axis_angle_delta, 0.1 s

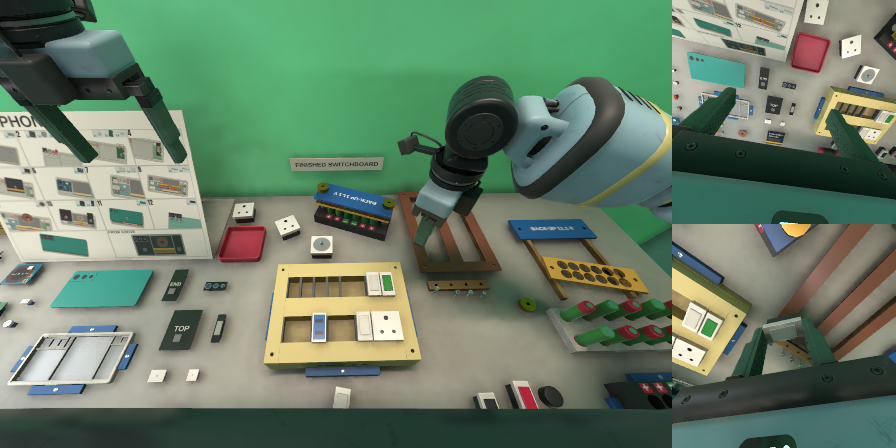R 477 -167 107, 1 -1 -100, 78 -62 1, 43. L 474 267 272, 0 1 -100, 0 -100 -1, 110. Base. Head 0 50. Camera 204 0 449, 64 0 -77, 0 -100 0

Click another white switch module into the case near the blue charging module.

right position: -2.8 5.6 0.3; rotation: 0.00 0.04 1.00 12.5; gripper: 3.3
left position: 0.0 0.0 0.0
head: 0.1 0.0
